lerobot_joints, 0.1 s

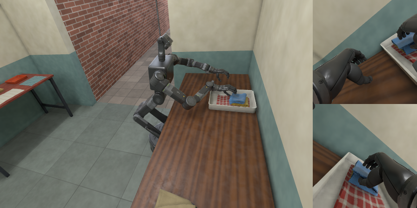R joints 57 8 -71 81 -25 -66 82, 646 41 70, 67 3 -74, 74 0 67, 43, tips 15 18 124, 21 76 125, 4 75 125, -13 76 122, -28 78 109. L joints 47 53 -51 116 11 -58 64, 572 230 113, 50 -5 -87, -87 0 -50, 59, tips 15 -10 125, 21 -84 126, 4 -84 126, -13 -84 122, -27 -86 109. Torso joints 252. Base. Camera 499 -1392 986, -32 75 -58, 94 30 -13
{"right_j1.pos": 57.0, "right_j2.pos": 7.7, "right_j3.pos": -71.5, "right_j4.pos": 80.6, "right_j5.pos": -24.7, "right_j6.pos": -65.6, "right_j7.pos": 81.6, "right_grip.pos": 45, "right_thumb_x.pos": 14.8, "right_thumb_y.pos": 17.8, "right_thumb_z.pos": 124.3, "right_index_x.pos": 21.1, "right_index_y.pos": 75.8, "right_index_z.pos": 125.3, "right_middle_x.pos": 4.2, "right_middle_y.pos": 75.5, "right_middle_z.pos": 125.3, "right_ring_x.pos": -12.6, "right_ring_y.pos": 76.4, "right_ring_z.pos": 122.0, "right_little_x.pos": -27.7, "right_little_y.pos": 78.2, "right_little_z.pos": 109.4, "left_j1.pos": 47.4, "left_j2.pos": 53.5, "left_j3.pos": -50.9, "left_j4.pos": 116.4, "left_j5.pos": 11.1, "left_j6.pos": -58.0, "left_j7.pos": 63.7, "left_grip.pos": 61, "left_thumb_x.pos": 14.8, "left_thumb_y.pos": -10.2, "left_thumb_z.pos": 124.6, "left_index_x.pos": 21.0, "left_index_y.pos": -83.8, "left_index_z.pos": 125.8, "left_middle_x.pos": 4.1, "left_middle_y.pos": -84.1, "left_middle_z.pos": 125.6, "left_ring_x.pos": -12.6, "left_ring_y.pos": -84.2, "left_ring_z.pos": 121.7, "left_little_x.pos": -27.4, "left_little_y.pos": -86.3, "left_little_z.pos": 109.5, "t1.pos": 252.1, "forward.pos": 0.0, "left.pos": 0.0, "turn_left.pos": 0.0}

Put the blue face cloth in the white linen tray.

{"right_j1.pos": 56.4, "right_j2.pos": 8.6, "right_j3.pos": -71.2, "right_j4.pos": 83.0, "right_j5.pos": -23.6, "right_j6.pos": -67.0, "right_j7.pos": 80.3, "right_grip.pos": 49, "right_thumb_x.pos": 14.9, "right_thumb_y.pos": 16.0, "right_thumb_z.pos": 124.3, "right_index_x.pos": 21.0, "right_index_y.pos": 77.5, "right_index_z.pos": 125.3, "right_middle_x.pos": 4.2, "right_middle_y.pos": 78.1, "right_middle_z.pos": 125.3, "right_ring_x.pos": -12.6, "right_ring_y.pos": 78.2, "right_ring_z.pos": 122.0, "right_little_x.pos": -27.7, "right_little_y.pos": 80.1, "right_little_z.pos": 109.4, "left_j1.pos": 47.4, "left_j2.pos": 53.5, "left_j3.pos": -50.9, "left_j4.pos": 116.4, "left_j5.pos": 11.1, "left_j6.pos": -58.0, "left_j7.pos": 63.7, "left_grip.pos": 61, "left_thumb_x.pos": 14.9, "left_thumb_y.pos": -10.0, "left_thumb_z.pos": 124.6, "left_index_x.pos": 21.0, "left_index_y.pos": -83.9, "left_index_z.pos": 125.8, "left_middle_x.pos": 4.1, "left_middle_y.pos": -84.3, "left_middle_z.pos": 125.7, "left_ring_x.pos": -12.6, "left_ring_y.pos": -84.4, "left_ring_z.pos": 121.8, "left_little_x.pos": -27.4, "left_little_y.pos": -86.2, "left_little_z.pos": 109.5, "t1.pos": 252.1, "forward.pos": 0.0, "left.pos": 0.0, "turn_left.pos": 0.0}
